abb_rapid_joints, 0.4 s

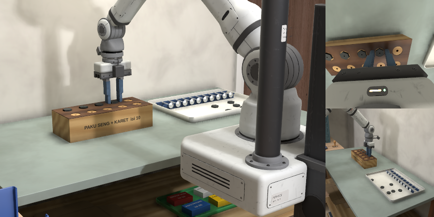R joints -9 42 91 -1 47 10, 642 93 86, 0 -1 -100, 0 -100 1, 31. Torso joints 574. Base. Camera -813 948 506, 78 -56 -26, -58 -81 0
MoveAbsJ [-9.2,42.0,91.3,-0.5,47.0,9.9], vmax, fine, tool0;
g_MoveTo 31.1;
Set_torso [574.2];
Set_base [0.0,0.0,0.0];

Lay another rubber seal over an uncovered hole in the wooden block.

MoveAbsJ [-8.8,40.5,91.2,-0.5,48.5,9.5], vmax, fine, tool0;
Set_base [0.2,0.0,0.0];
